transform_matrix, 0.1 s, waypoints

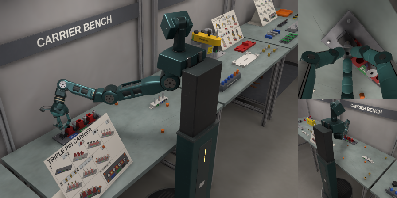R 515 427 89, 0 0 -100, 33 -94 0, 14, tips 0 -15 152, 13 8 152, -14 8 153. Base. Camera -882 1165 1174, 59 -62 -52, -73 -69 -1
matrix: 0.943 0.333 -0.001 0.515 0.333 -0.943 0.000 0.427 -0.001 0.000 -1.000 0.089; gripper: 0.014; thumb: 0.000 -0.015 0.152; index: 0.013 0.008 0.152; middle: -0.014 0.008 0.153
base: 0.000 0.000 0.000

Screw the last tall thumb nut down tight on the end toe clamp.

matrix: 0.965 0.261 0.001 0.516 0.261 -0.965 0.002 0.425 0.002 -0.001 -1.000 0.081; gripper: 0.015; thumb: 0.000 -0.016 0.153; index: 0.013 0.008 0.153; middle: -0.014 0.007 0.152
